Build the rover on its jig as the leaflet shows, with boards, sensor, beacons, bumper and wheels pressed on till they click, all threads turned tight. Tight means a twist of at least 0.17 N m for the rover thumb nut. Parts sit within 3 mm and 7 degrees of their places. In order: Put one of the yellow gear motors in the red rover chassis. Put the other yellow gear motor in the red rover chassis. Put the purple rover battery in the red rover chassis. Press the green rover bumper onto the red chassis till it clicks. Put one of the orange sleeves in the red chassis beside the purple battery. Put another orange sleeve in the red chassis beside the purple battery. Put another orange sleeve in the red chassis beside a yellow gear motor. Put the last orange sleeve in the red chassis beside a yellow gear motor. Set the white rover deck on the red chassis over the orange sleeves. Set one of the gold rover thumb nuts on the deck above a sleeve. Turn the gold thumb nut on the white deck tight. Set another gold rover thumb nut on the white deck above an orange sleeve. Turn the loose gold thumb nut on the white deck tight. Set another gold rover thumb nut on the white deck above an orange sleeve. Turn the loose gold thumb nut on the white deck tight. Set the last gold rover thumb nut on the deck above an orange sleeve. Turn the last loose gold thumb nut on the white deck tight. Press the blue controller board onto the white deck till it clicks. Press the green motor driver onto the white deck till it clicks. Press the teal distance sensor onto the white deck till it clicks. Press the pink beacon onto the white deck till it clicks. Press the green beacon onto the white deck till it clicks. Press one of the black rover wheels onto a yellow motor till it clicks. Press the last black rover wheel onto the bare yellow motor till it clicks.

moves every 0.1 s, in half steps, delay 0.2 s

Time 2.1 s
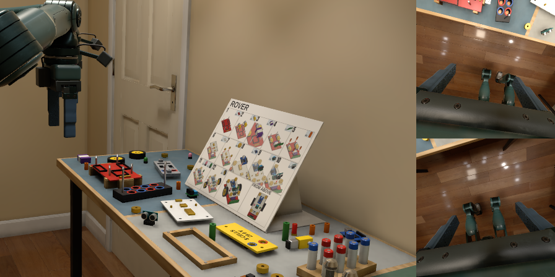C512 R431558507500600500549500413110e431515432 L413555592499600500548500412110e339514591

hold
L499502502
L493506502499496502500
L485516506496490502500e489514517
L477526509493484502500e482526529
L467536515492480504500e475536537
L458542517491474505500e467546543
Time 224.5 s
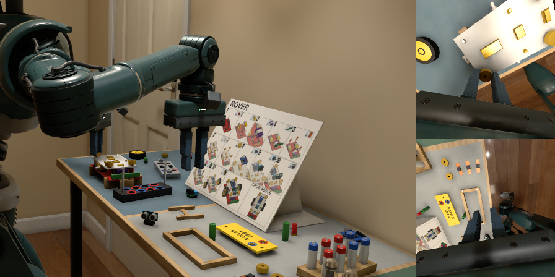C512 R497571495500600500417500444020e452533438 L419606658499600500472500404024e355526687

L502502501500448500510
L502502501500398500506
L500502500500380500500
L500500500500380500500
L500500500500380500500e497500500
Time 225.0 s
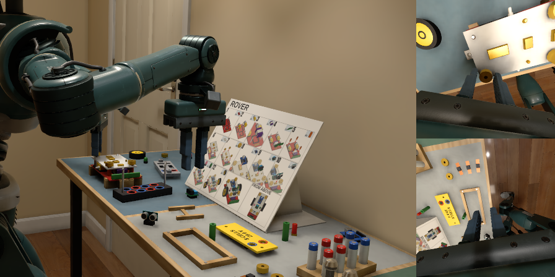C512 R497571495500600500417500444020e452533438 L419607658499600500508500400030e355526687

L500500500500378500500
L500500500500378500500
L498500499500378500500e499500502
L498500499500380500500
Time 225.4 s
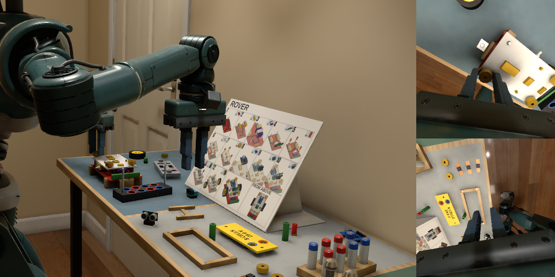C512 R497571496500600500417500444020e451533438 L419607658499600500583501444030e355527687

L500498500500380500500
L500500500500378500500
L500500500500378500500
L500500500500380500500e499498502
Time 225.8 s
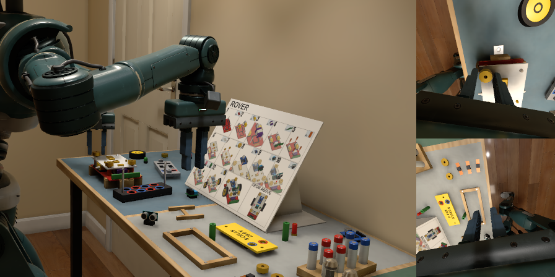C512 R497571495500600500417500444020e451533438 L419606658499600500591501541030e354528687

L500500500500380500500
L501500498500378500500
L500500500500378500500
L500500500500380500500e499500502
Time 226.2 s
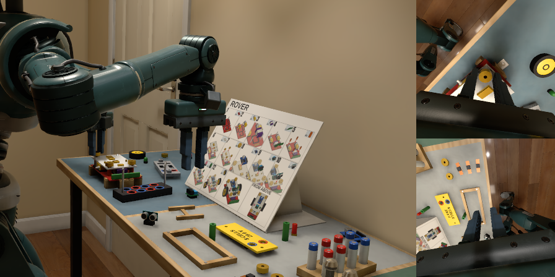C512 R497571495500600500417500444020e451533438 L419606658499600500536500593030e354528687

L500500500500380500500
L500500500500380500500
L500500500499380502500
L500500500499378502500e503496503
